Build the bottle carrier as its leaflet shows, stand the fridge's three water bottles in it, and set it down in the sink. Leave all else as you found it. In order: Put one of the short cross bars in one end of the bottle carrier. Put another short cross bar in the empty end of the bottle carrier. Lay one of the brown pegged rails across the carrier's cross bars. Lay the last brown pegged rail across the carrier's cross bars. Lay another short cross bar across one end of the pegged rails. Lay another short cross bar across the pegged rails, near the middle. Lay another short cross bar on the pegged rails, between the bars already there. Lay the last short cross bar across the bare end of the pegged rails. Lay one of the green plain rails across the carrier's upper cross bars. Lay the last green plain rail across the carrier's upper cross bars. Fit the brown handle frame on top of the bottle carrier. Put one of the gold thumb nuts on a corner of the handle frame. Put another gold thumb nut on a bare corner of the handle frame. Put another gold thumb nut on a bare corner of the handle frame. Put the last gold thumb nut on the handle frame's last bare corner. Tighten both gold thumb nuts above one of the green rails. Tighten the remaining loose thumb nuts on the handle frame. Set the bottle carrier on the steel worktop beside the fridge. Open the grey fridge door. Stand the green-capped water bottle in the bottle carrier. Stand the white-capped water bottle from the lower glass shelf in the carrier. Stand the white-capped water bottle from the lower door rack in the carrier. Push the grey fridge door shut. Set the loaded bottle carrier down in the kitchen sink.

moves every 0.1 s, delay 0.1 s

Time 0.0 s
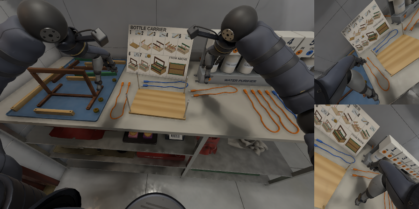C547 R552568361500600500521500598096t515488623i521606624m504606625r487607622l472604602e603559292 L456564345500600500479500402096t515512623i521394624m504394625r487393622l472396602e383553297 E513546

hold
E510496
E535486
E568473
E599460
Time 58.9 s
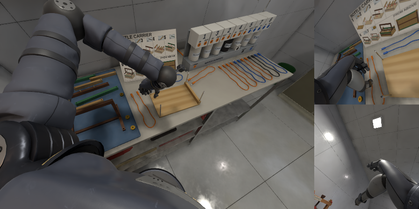C555 R536435317522502597495400503096t515488623i521606624m504606625r487607622l472604602e599491251 L493622352500600499564500423027t515474624i521432625m504432626r487431622l473429609e443534340 E525555

L442514524500505500500e432522480
L441514518501505500500e433524473
L441513512501506500500e437522467
L439514507501506500500e440519460
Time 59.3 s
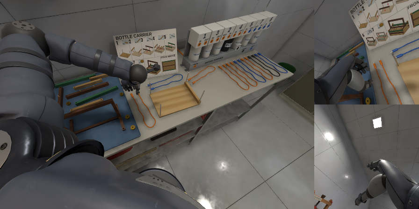C555 R536434317522502597495400503096t515488623i521606624m504606625r487607622l472604602e599491250 L468627361500600499558499418027t515474624i521432625m504432626r487431622l473429609e414544332 E525555

L438514502500505500500e444516455
L438514498500505500500e450513449
L438512496501505500500
L438513493501505500500
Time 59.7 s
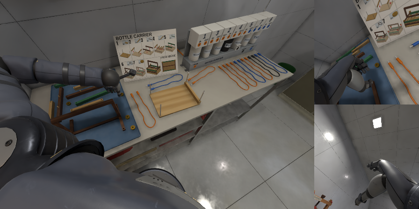C555 R536434317522502597495400503096t515488623i521606624m504606625r487607622l472604602e599491251 L442633362500600499551499414027t515474624i521432625m504432626r487431622l473429609e390551313 E525555

L438514493500505501500
L438514493500506501500
L439513494500506500500
L441513494501505500500
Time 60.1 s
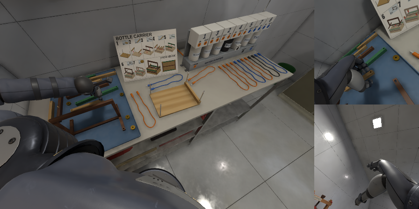C555 R536434317522502597495400503096t515488623i521606624m504606625r487607622l472604602e599491251 L416639359500600499543500410027t515474624i521432625m504432626r487431622l473429609e376553289 E525555

L445512494501504500500
L457509495500503500500
L473505497500502500500
L488502499
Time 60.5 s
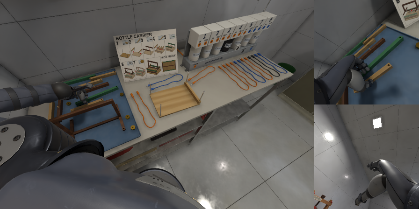C555 R536434317522502597495400503096t515488623i521606624m504606625r487607622l472604602e599491251 L395644357500600500538500407027t515474624i521432625m504432626r487431622l473429609e372552275 E525555

hold
L500500500500500500500
hold
hold
hold
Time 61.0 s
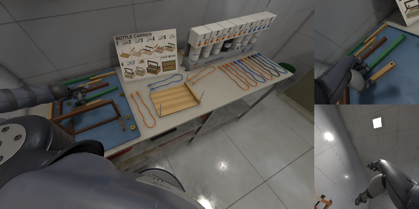C555 R536434317523502597495400503096t515488623i521606624m504606625r487607622l472604602e599491251 L393644357500600500537500407027t515474624i521432625m504432626r487431622l473429609e372552273 E525555

hold
hold
hold
L501500500
hold
L501500500
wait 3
L500506499
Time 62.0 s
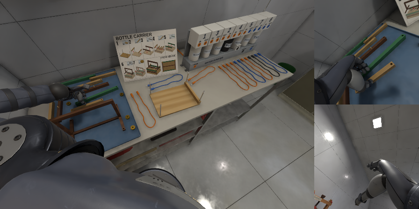C555 R536434317523502597495400503096t515488623i521606624m504606625r487607622l472604602e599491251 L393644357500600500537500407027t515474624i521432625m504432626r487431622l473429609e372552273 E525555

L501512498
L501517499
L500519499e503499515
L500517499e504498516
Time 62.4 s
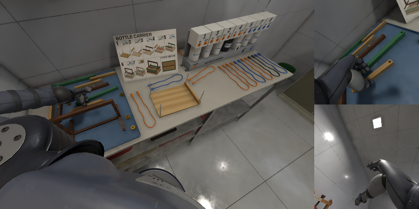C555 R536434317523502597495400503096t515488623i521606624m504606625r487607622l472604602e599491251 L394650357500600500537500407027t515474624i521432625m504432626r487431622l473429609e372552276 E525555

L500514499e503498513
L501508500
hold
hold
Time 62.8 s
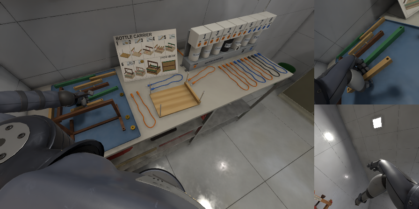C555 R536434317523502597495400503096t515488623i521606624m504606625r487607622l472604602e599491251 L394655356500600500537500407027t515474624i521432625m504432626r487431622l473429609e374552281 E525555

hold
Lt500496500i500505500m500505500r500505500l500505500
hold
Lt500496500i500505500m500506500r500505500l500505500
Lt500497500i500505500m500506500r500505500l500505500
Lt500497500i500505500m500506500r500505500
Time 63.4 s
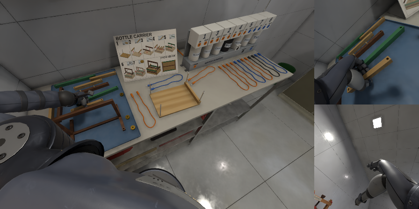C555 R536434317523502597495400503096t515488623i521606624m504606625r487607622l472604602e599491251 L394655356500600500537500407018t515470624i521436625m504437626r487436622l473434609e374552281 E525555

Lt500497500i500505500m500506499r500505500l500505500
Lt500501500i500502500m500501499r500506500l500505500
Lt500496499i500502499m500501499r500506500l500506500
Lt500493498r500504500
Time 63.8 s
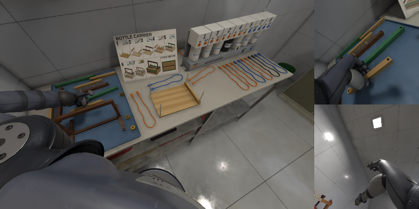C555 R536434317523502597495400503096t515488623i521606624m504606625r487607622l472604602e599491251 L394655356500600500537500407014t515470625i521441626m504442626r487443622l473440609e374552281 E525555

Li500502499m500502499r500501499l500503500
Lr500502499
Li500503499m500502500
Lr500501500
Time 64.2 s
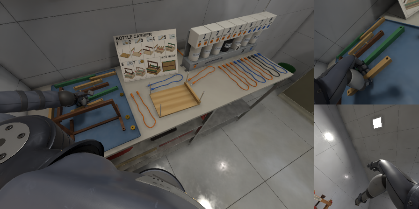C555 R536434317523502597495400503096t515488623i521606624m504606625r487607622l472604602e599491251 L394655356500600500537500407012t516469624i521440625m504442626r487445622l473445609e374552281 E525555

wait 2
L501490500500501500500
L506481500500503500500
L523474500500510500500
L543472501500519500500
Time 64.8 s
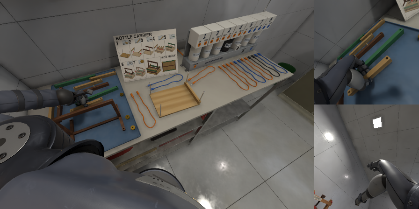C555 R536434317523502597495400503096t515488623i521606624m504606625r487607622l472604602e599491251 L395651356500600500536500407012t516469624i521440625m504442626r487445622l473445609e373551279 E525555

L556474502500525500500
L561479502500528500500r501502499
L563481502500529500500
L563481502500529500500
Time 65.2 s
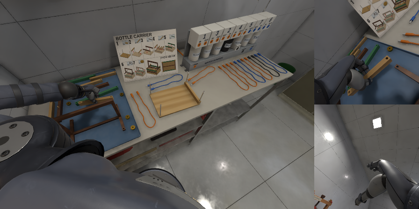C555 R536434317523502597495400503096t515488623i521606624m504606625r487607622l472604602e599491251 L416640357500600500503500400012t516469624i521440625m504442626r487445622l473445609e373550280 E525555

L563481501500528499500
L562481501500528499500
L562481501500529500500
L563482501500529500500
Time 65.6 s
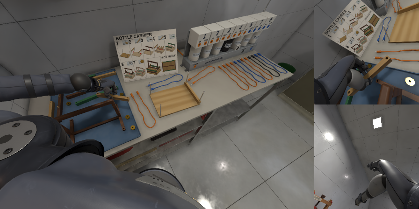C555 R536434317523502597495400503096t515488623i521606624m504606625r487607622l472604602e599491251 L443632358500600500462500407012t516469624i521440625m504443626r488445622l473445609e376551289 E525555

L563481502500529500500
L562481502500528500500e524504541
L562481502500528500500e528501542
L562481502500529499500e534499543
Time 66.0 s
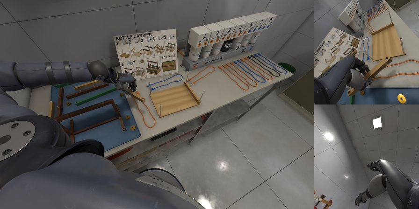C555 R536435317523502597495400503096t515488623i521606624m504606625r487607622l472604602e599491251 L469625358499600500427499431012t516469624i521440625m504443626r488445622l473445609e384554305 E525555

L561482501500528500500e538497542
L556485501500526500500
L538498500500518500500
L519510500500509499500
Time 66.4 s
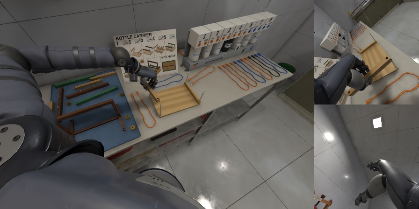C555 R536434317523502597495400503096t515488623i521606624m504606625r487607622l472604602e599491251 L495617359499600500406499466012t516469624i521440625m504443626r488445622l473445609e400552322 E525555

L505511500
hold
hold
Lt498495499r500501500
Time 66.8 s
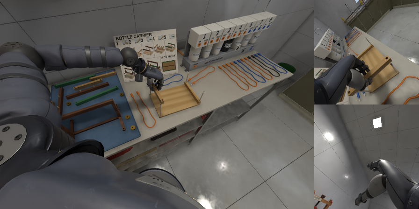C555 R536434317523502597495400503096t515488623i521606624m504606625r487607622l472604602e599491251 L500620359500600500404500473012t516469624i521440625m504443626r488445622l473445609e405554326 E525555

hold
hold
L500500499
hold
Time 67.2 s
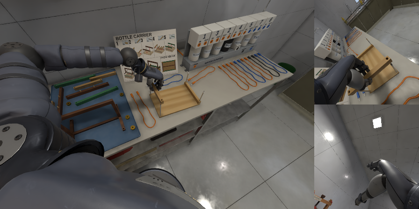C555 R536434317523502597495400503096t515488623i521606624m504606625r487607622l472604602e599491251 L500620359500600500404500473013t515469624i521440625m504443626r487445622l473445609e404554326 E525555

hold
hold
L500502500501502501500t499494498r500502499
L499505500502503501500
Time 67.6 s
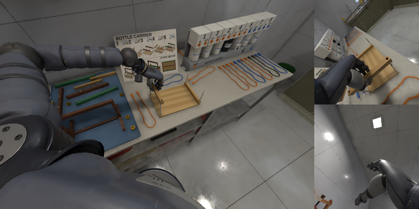C555 R536434317523502597495400503096t515488623i521606624m504606625r487607622l472604602e599491251 L500621359500600500404500473013t515469624i521440625m504443626r487445622l473445609e404554326 E525555

L499506500502503501500
L500505500
L500505500
L500505500
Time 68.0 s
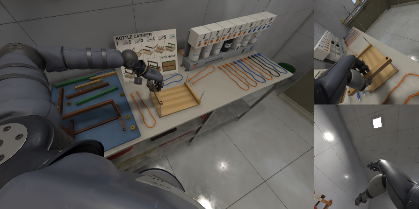C555 R536434317523502597495400503096t515488623i521606624m504606625r487607622l472604602e599491251 L500623359499600502403499477013t515469624i521440625m504443626r487445622l473445609e405555326 E525555

L500505500
L500505499
hold
hold
